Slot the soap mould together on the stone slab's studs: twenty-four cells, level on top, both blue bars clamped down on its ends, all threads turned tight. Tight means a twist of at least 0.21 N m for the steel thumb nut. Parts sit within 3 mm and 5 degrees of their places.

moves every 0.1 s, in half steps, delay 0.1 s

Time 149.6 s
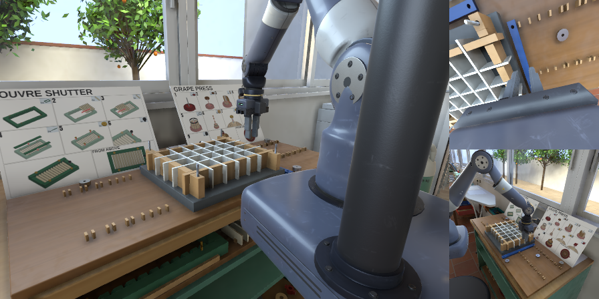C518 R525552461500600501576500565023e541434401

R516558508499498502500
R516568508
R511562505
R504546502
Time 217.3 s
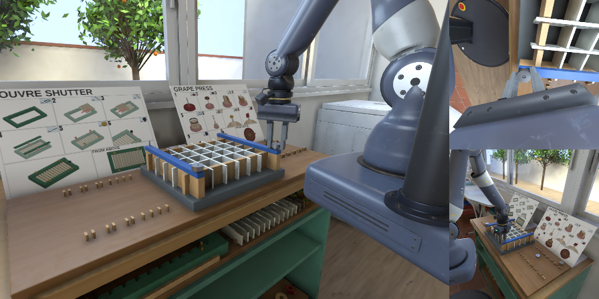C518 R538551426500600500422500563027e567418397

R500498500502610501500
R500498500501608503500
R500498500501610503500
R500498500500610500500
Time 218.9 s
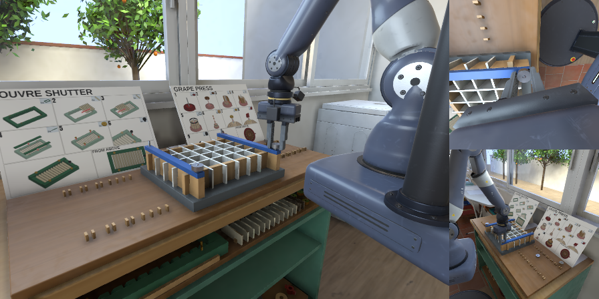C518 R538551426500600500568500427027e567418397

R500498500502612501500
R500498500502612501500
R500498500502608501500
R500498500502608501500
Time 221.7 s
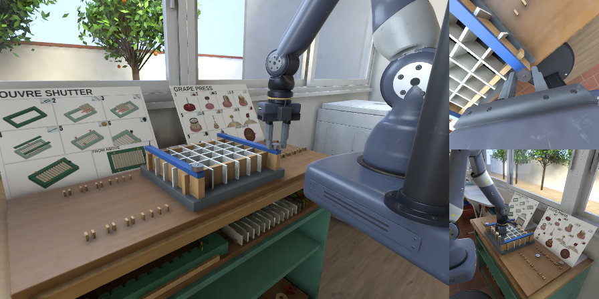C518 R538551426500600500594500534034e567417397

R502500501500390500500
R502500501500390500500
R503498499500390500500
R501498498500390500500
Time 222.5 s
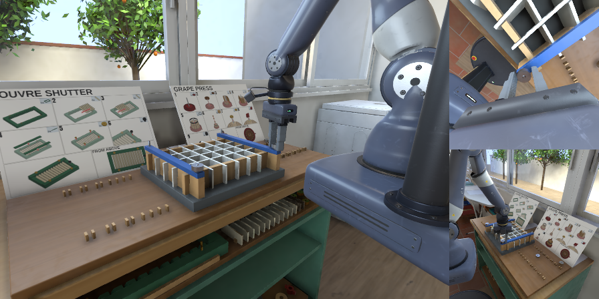C518 R538551426500600501450500587034e567418397

R502498501500390500500
R502500501500392500500
R502500501500390500500
R501500498500392500500
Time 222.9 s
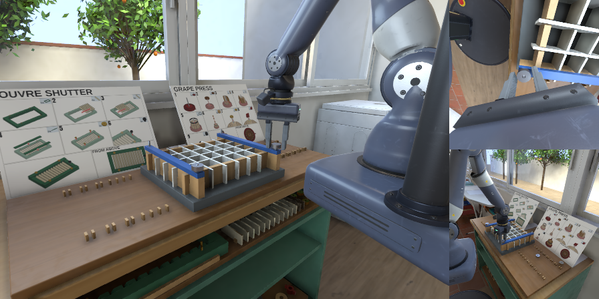C518 R538551426500600501402500522034e567418397

R501498498500392500500
R502498501500398500500
R502500501500436500500
hold
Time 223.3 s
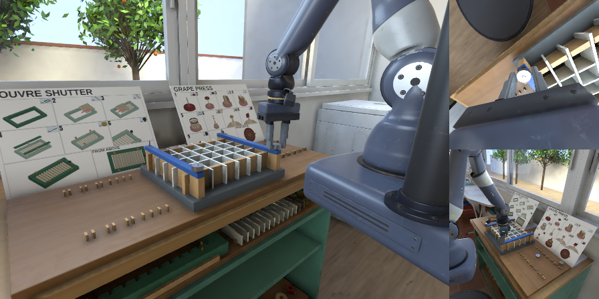C518 R538551426500600501410500456034e567417397

hold
R503498499500500500500
hold
R500498500500500500466
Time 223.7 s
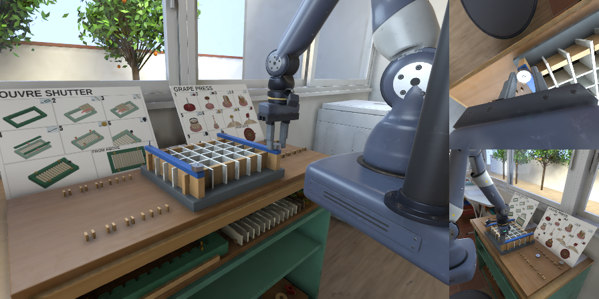C518 R538551426500600501411500454034e567417397

R500500500
hold
hold
R500500500500508500500
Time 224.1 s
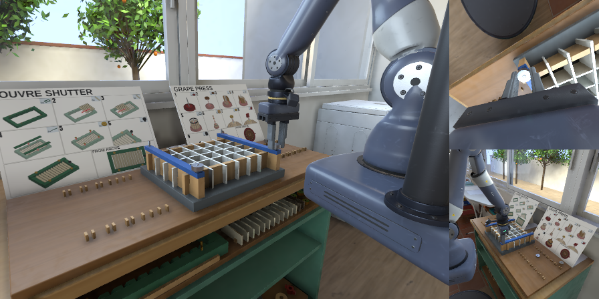C518 R538551426500600501411500454025e567417397

R500500500500546500500
R500500500500586500500
R501500498500606500500
R501500498500610500500
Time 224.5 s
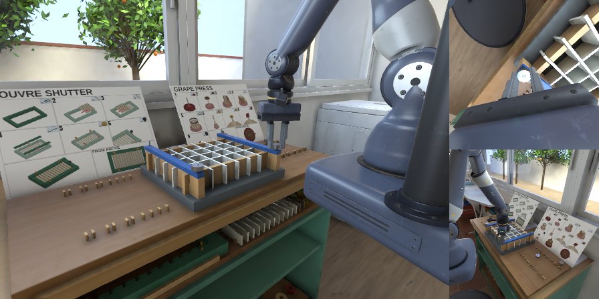C518 R538551426500600500400500496025e567417397

R500500500502610501500
R500500500502610501500
R500500500502610501500
R500500500502608501500
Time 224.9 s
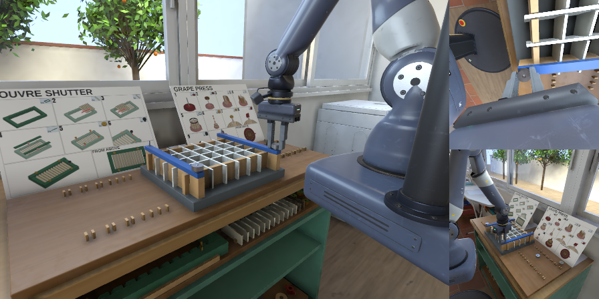C518 R538551426500600500437500578025e567418397

R500500500502608501500
R500500500501610503500
R500500500501610503500
R500500500502608501500
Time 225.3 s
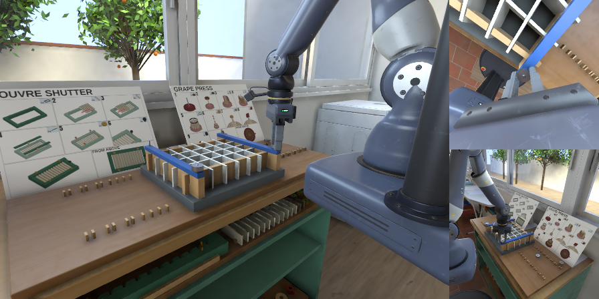C518 R538551426500600500514500599025e567418397

R500500500502610501500
R500500500502610501500
R500500500502608501500
R500500500502610501500
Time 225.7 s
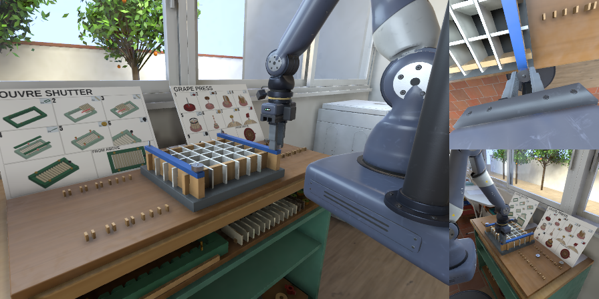C518 R538551426500600500582500557025e567418397

R500500500502610501500
R500500500502610501500
R500500500500610500500
R500498500500608500500
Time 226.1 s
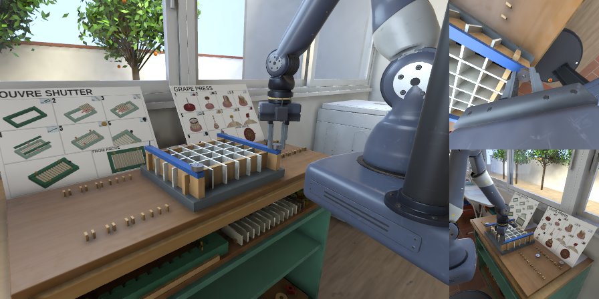C518 R538551426500600500598500479025e567418397

R500498500500610500500
R500498500500608500500
R500498500500610500500
R500498500500608500500
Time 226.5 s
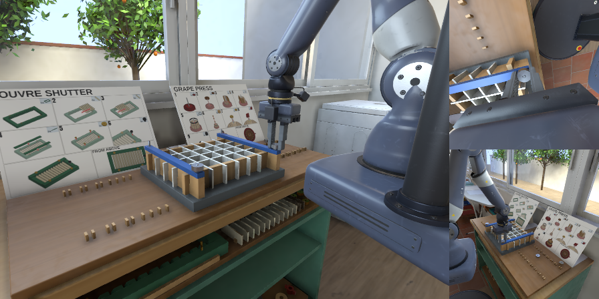C518 R538551426500600500551500414025e567418397

R500498500500610500500
R500498500500610500500
R500498500500610500500
R500498500500602500500
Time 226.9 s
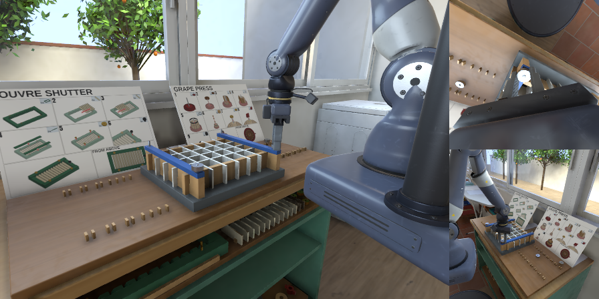C518 R538551426499600500481500402025e567418397

R500498500500562500500
hold
hold
R500498500500500500500
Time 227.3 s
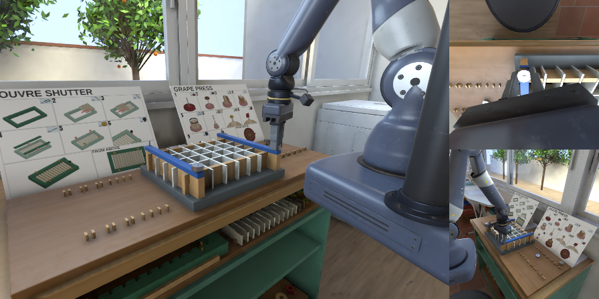C518 R538551426499600500445500416025e567418397

hold
R500498500500500500510
R500498500500500500509
hold
R503500499
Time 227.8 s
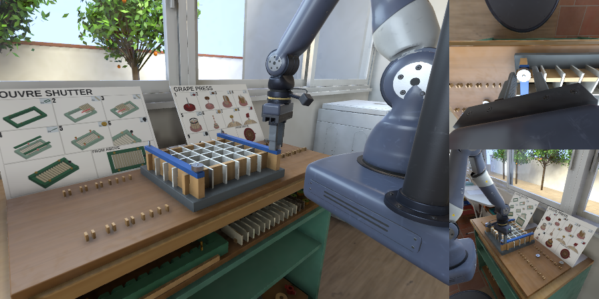C518 R538551426500600500445500416035e567417397

R503500499500492500500
R503500499500454500500
R503498499500412500500
R502498501500394500500
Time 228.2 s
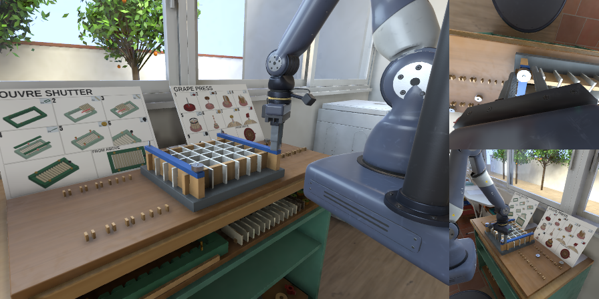C518 R538551426500600500466500406034e567418397

R500500500500390500500
R500500500500392500500
R503500499500392500500
R503498499500392500500
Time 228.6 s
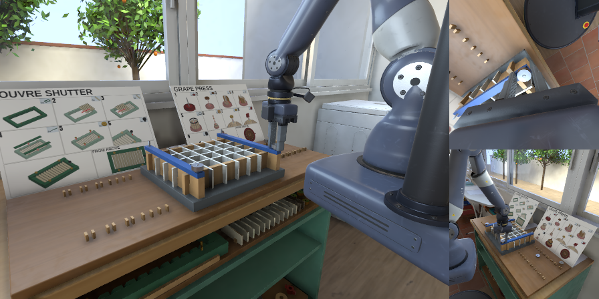C518 R538551426500600500555500416034e567418397

R502498501500390500500
R500500500500390500500
R500500500500390500500
R503500499500392500500
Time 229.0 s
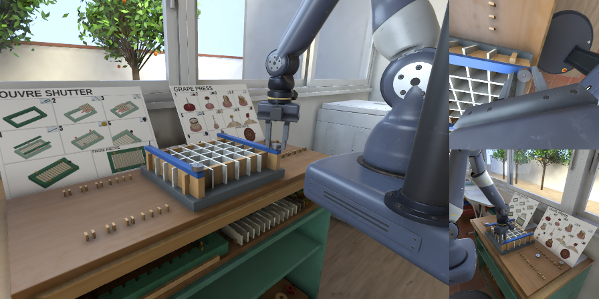C518 R538551426500600500599500484034e567418397

R503498499500392500500
R503498499500390500500
R500500500500390500500
R502500501500390500500
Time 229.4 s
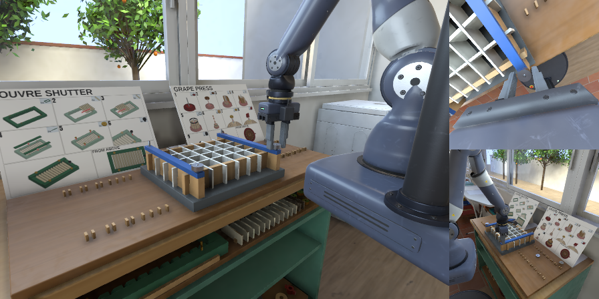C518 R538551425499600500585500553034e567417397

R502500501501392498500
R503498499501392498500
R501500498498390499500
R500500500498392499500
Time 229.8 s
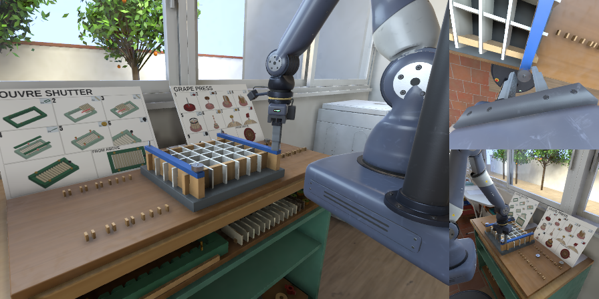C518 R538551425500600500520500598034e567417397

R502500501500392500500
R502498501502390501500
R502498501500392500500
R501500498500392500500
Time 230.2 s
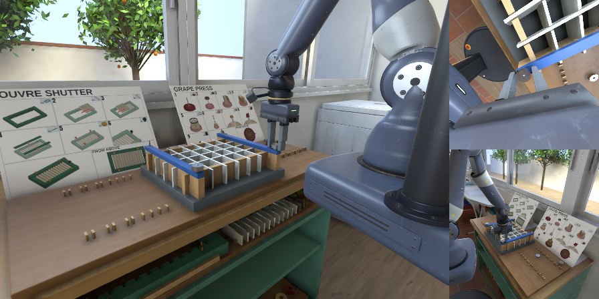C518 R538551426500600500433500574034e567417397

R501500498500390500500
R502498501500390500500
R502498501500390500500
R502500501500392500500
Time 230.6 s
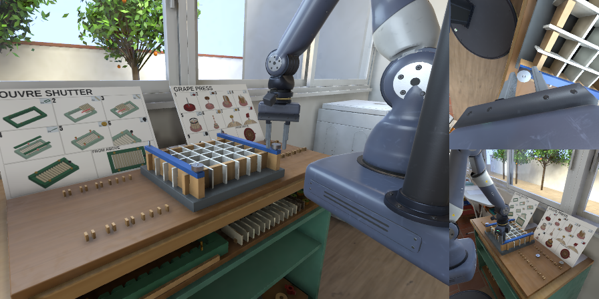C518 R538551426500600500401500512034e567417397

R501500498500398500500
R500500500500438500500
R502498501500478500500
hold
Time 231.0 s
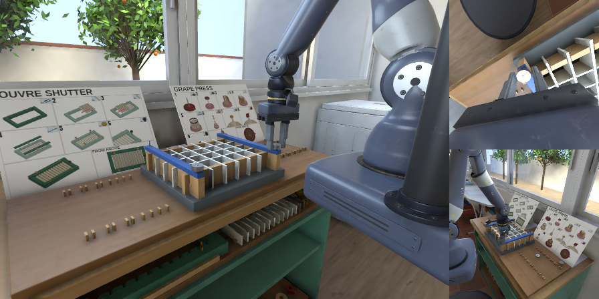C518 R538551426500600500411500455034e567418397

hold
R501500498500500500466
hold
hold
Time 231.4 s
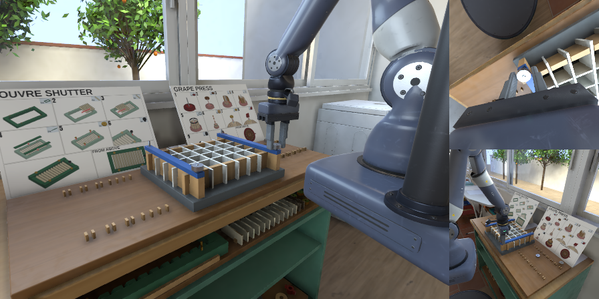C518 R538551426500600500411500454029e567417397

hold
R500500500500508500500
R500500500500544500500
R500500500500584500500
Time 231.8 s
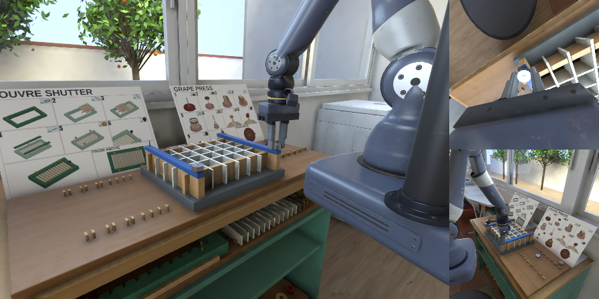C518 R538551426500600500405500467027e567418397

R500500500502602501500
R500500500502608501500
R500500500499608502500
R500500500499606502500
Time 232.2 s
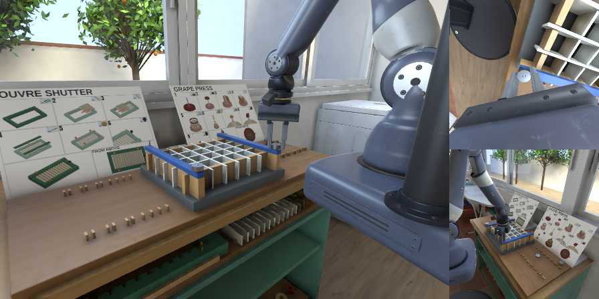C518 R538551426500600500410500544027e567418397

R500500500502606501500
R500500500502606501500
R500498500499606502500
R500498500499604502500
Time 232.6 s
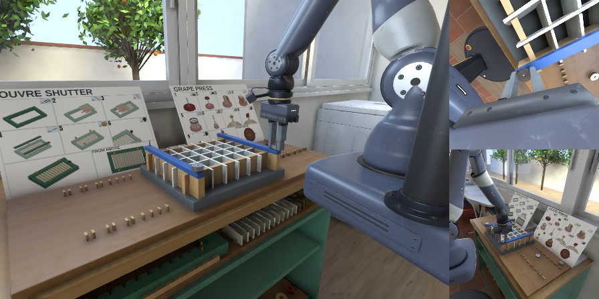C518 R538551426500600500468500595027e567418397

R500498500502606501500
R500498500502606501500
R500498500500606500500
R500498500500604500500
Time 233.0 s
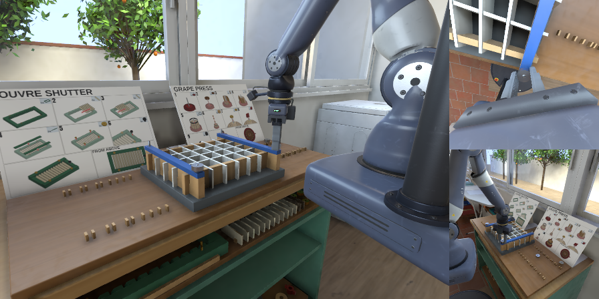C518 R538551426500600500538500593027e567418397

R500498500502604501500
R500498500502606501500
R500498500502608501500
R500498500502604501500
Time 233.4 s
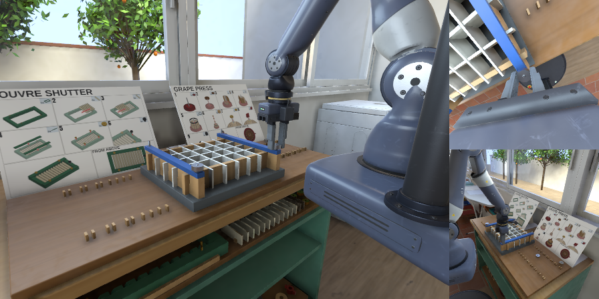C518 R538551426500600500593500538027e567418397

R500498500502606501500
R500498500499606502500
R500498500499606502500
R500498500502602501500
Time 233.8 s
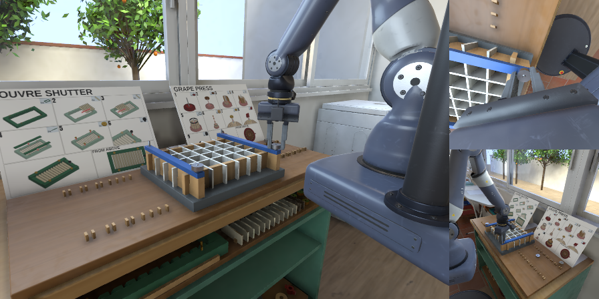C518 R538551426500600500588500452027e567418397

R500498500502584501500
R500498500499564502500
R500498500499552502500
R500498500500552500500
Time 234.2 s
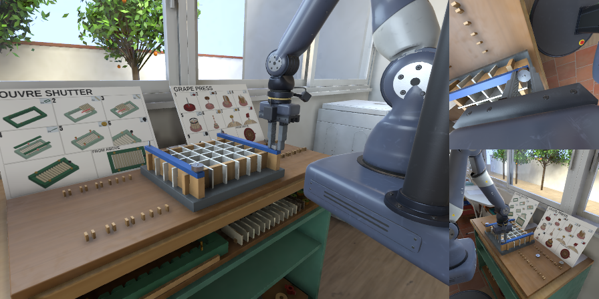C518 R538551426500600500555500417025e567418397

R500498500500552500500
R500498500500550500500
R502498501500540500500
R502498501502528501500
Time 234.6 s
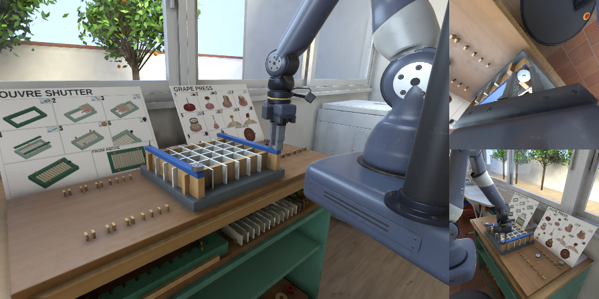C518 R538551426500600500520500402025e567418397

R500500500500488500500
hold
hold
hold
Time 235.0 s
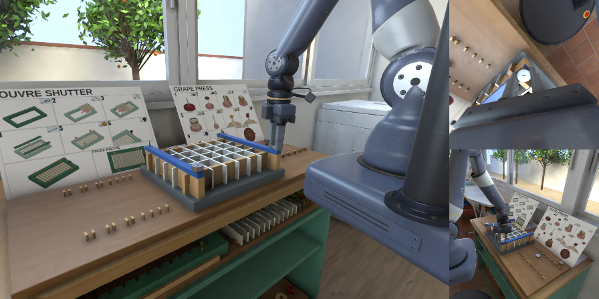C518 R538551426500600500524500403025e567418397

hold
R502500501500496500515
hold
hold
hold
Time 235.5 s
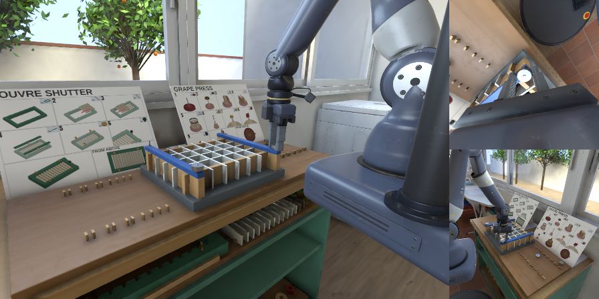C518 R538551426500600500525500403040e567418397

hold
R501498498
R501484498
R503456499
R504450520500488500500
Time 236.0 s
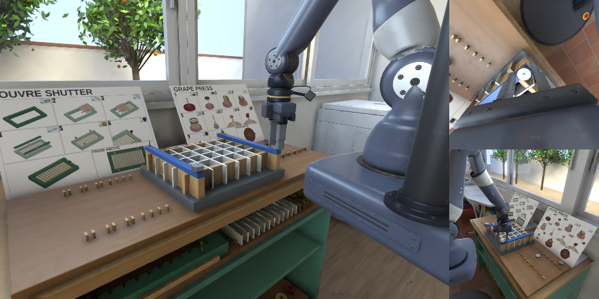C518 R538546426500600500526500403040e570416394

R504464555500464500500
R503484584500446500500
R503494597500436500500
R502498599500434500500
